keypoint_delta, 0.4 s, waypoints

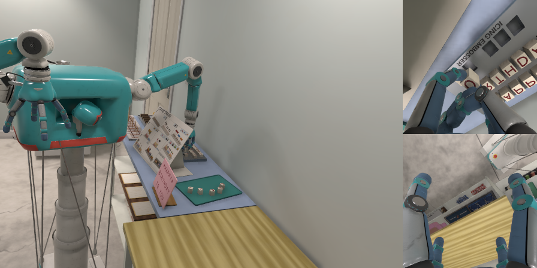R -389 317 763, 0 100 0, 81 0 58, 126, tips 0 -73 123, 72 0 123, 0 72 123, -72 0 123. L 14 695 1670, -1 100 0, -39 -1 92, 0, tips 0 -24 80, 15 0 125, 0 5 97, -15 0 124. Base. Camera 759, 5 34 94, 99 -15 0

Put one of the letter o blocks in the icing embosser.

R500500500501500499501500499 L498516500500500500500500500t500500505i486500493m500507489r515500493 B500500500
